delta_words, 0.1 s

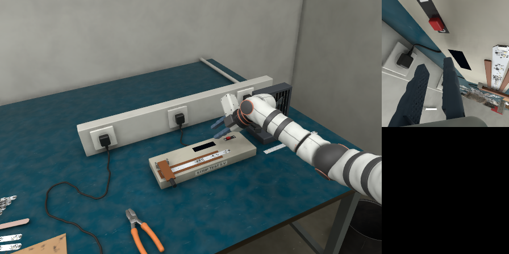R 56 565 804, -64 70 30, 20 53 -82, 28. Camera 637, -4 55 84, 100 7 0

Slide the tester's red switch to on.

R right 19 down 13 away 11 tipright 1
